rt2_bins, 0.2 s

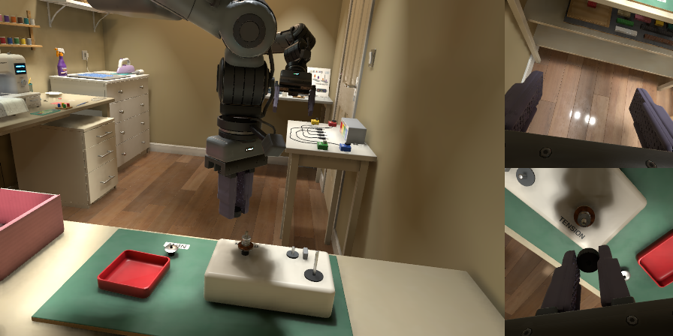R 369 -497 938, 0 0 -100, -61 -79 0, 23. L 455 4 1034, 1 -69 -72, -100 -5 3, 94. Base. Camera 441 -1013 1190, -9 94 -33, 99 12 7

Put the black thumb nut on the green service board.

0 104 148 110 127 128 130 201 128 128 128 128 128 128 0 128 128 128
